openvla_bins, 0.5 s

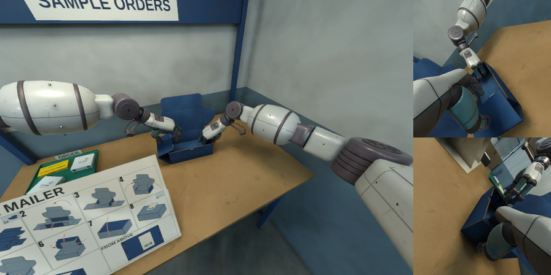R 15 31 797, -10 52 85, -95 19 -23, 3, tips 21 50 151, 31 73 153, 6 74 153. L -193 9 690, -7 59 81, -95 22 -24, 52, tips 21 -23 153, 30 -101 154, 6 -91 154. Base. Head 3 40. Camera 565, 0 -77 -64

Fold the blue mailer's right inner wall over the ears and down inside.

128 128 128 129 127 128 0 129 128 129 128 128 128 128 127 128 160 106 107 130 115 105 110 128 126 128 127 134 128 128 128 128 128 128 128 128 128
